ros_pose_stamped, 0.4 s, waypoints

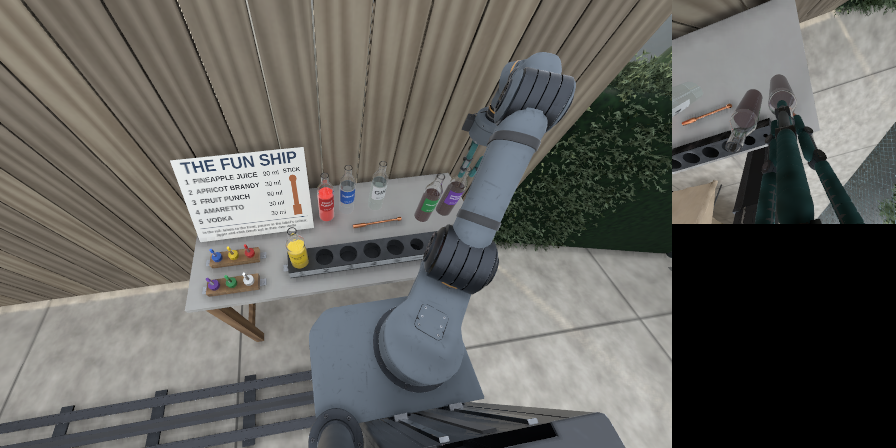R 544 -356 221, -1 0 -100, 42 -91 0, 26. Camera 9 157 839, 54 -8 -84, -15 -99 0
pose: {position: {x: 0.5440, y: -0.3559, z: 0.2210}, orientation: {x: -0.977, y: -0.214, z: 0.002, w: 0.001}}
gripper: {position: 0.0265}

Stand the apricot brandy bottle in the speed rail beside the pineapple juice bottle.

pose: {position: {x: 0.6002, y: -0.2801, z: 0.2506}, orientation: {x: -0.976, y: -0.218, z: 0.000, w: -0.005}}
gripper: {position: 0.0143}
